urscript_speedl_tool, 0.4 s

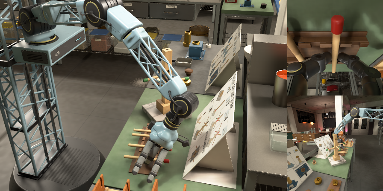R -4 836 955, -48 88 2, -19 -8 -98, 11, tips 0 -19 175, 30 120 161, 0 15 178, -30 122 160. Camera 872, -1 50 86, 100 2 0

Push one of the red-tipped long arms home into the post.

speedl(in_tool([-0.001, -0.002, 0.001, 0.00, 0.00, 0.00]), a=5)
rq_move(230)
set_thumb([0.000, -0.003, 0.001])
set_index([0.000, -0.004, 0.004])
set_middle([0.000, 0.003, 0.001])
set_ring([0.000, -0.003, 0.004])
